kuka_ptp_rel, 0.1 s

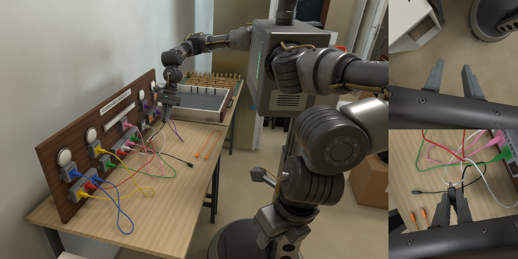R joints 77 35 -90 110 -62 -15 95, 509 -123 1020, 18 37 -91, 90 -44 0, 12. L joints 67 124 -83 122 -65 17 29, 160 588 1102, 13 -22 -97, -88 -48 0, 32. Torso joints 886. Base. Camera 298 962 1572, 6 -87 -49, -100 -6 0

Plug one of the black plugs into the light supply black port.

R: PTP_REL {A1 -0.76, A2 -0.32, A3 0.16, A4 -0.71, A5 0.00, A6 -3.27, A7 5.73}
R: GRIP(0.0)
L: PTP_REL {A1 -0.02, A2 -0.09, A3 0.02, A4 -0.09, A5 -0.02, A6 0.01, A7 0.01}
